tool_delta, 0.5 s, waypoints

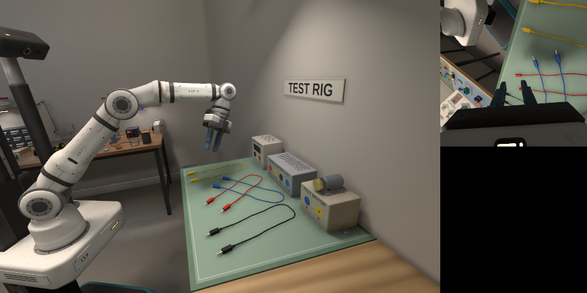R -58 262 741, -33 87 -37, 67 49 56, 31. Camera 442, -3 33 94, 100 9 0

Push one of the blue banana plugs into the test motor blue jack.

R508603551469559457497
